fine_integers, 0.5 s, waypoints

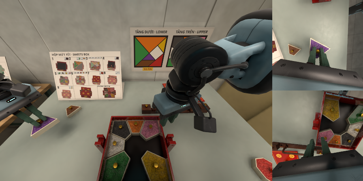R 381 -103 173, 0 1 -100, -38 93 0, 23. L 389 345 159, -5 -15 -99, -94 34 0, 12. Base. Head 0 41. Camera 220 0 450, 75 0 -66, 0 -100 0
38113,-10315,17266,-6009,30774,83,2254,38924,34460,15924,17312,-24607,1372,1237,0,0,0,9,7242

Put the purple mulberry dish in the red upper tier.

34596,-22407,17353,-6160,30840,-23,2625,35257,24017,20462,13297,-26807,1020,0,-82,4,-8,16,7241
